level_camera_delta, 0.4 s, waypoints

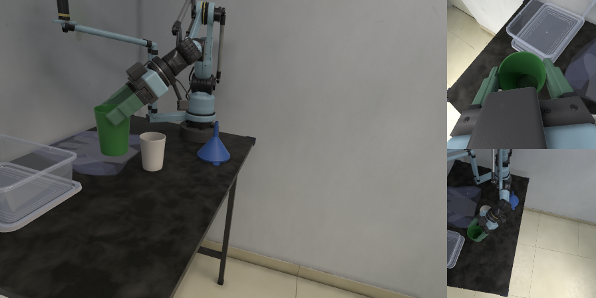R -223 184 591, -69 62 -38, -48 0 88, 72. Camera 402, 4 38 92, 100 -10 0

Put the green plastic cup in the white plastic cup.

R535463616500506500488
